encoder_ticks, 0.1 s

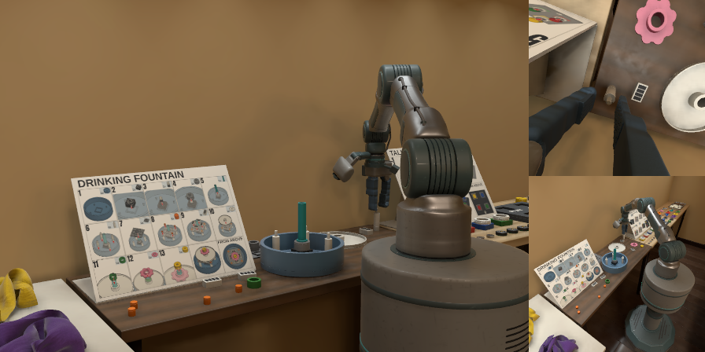R joints 43 59 60 0 61 -36, 554 -495 83, 0 0 -100, 13 99 0, 34. Torso joints 180. Base. Camera -619 1073 470, 73 -67 -14, -68 -74 -1
2543,2720,2729,2050,2739,1636,34,180,0,0,2048

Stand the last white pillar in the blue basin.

2543,2733,2729,2050,2724,1635,34,180,0,0,2048
